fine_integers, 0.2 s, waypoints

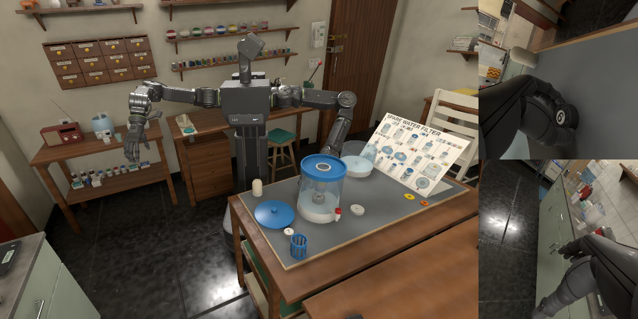R 611 -354 1133, 1 0 -100, 100 0 1, 81, tips 13 -10 103, 18 89 104, 3 90 105, -11 90 102, -24 88 86. L 354 330 788, 31 2 -95, -3 100 1, 36, tips 13 -14 104, 20 -62 105, 5 -62 105, -8 -34 52, -17 -33 47. Base. Camera 1363 163 1570, -84 -15 -52, -13 99 -7
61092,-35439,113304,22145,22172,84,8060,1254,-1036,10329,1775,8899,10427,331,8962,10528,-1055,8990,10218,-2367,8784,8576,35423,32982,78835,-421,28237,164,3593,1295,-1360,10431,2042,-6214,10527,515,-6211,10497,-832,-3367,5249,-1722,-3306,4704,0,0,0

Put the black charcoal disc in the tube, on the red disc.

61099,-35442,113298,22150,22175,100,8060,1252,-1034,10329,1776,8898,10428,330,8961,10529,-1056,8989,10218,-2367,8783,8577,35316,33124,80180,-421,28237,163,2111,1296,-2469,10333,1958,-5647,10433,513,-5665,10336,-832,-3367,5048,-1724,-3306,4508,9,-12,-1
